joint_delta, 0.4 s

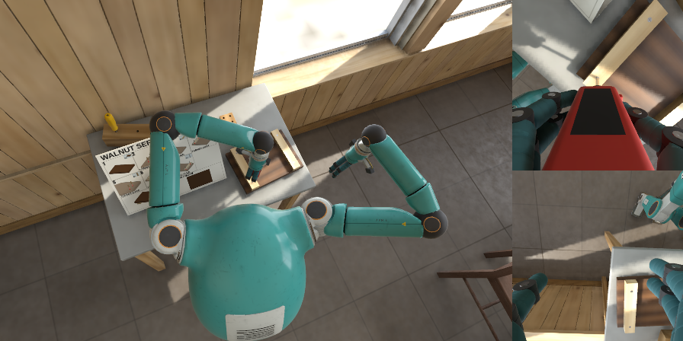R joints 104 136 -59 132 122 -93 -83, 281 -411 236, 0 0 -100, -34 94 0, 110, tips 0 -64 146, 12 63 146, -12 63 147. L joints 137 31 -80 111 -71 82 76, 324 -80 172, 1 -1 -100, 85 -53 1, 35, tips 0 26 145, 12 -27 146, -12 -25 146. Torso joints 374. Base. Camera -142 99 1359, 36 -14 -92, -14 -99 9

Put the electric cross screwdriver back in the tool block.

R501500501499501499500499t500500500i500500501m500500500 L501503505499506506483485t500468486i500527491m500527490 B500500500
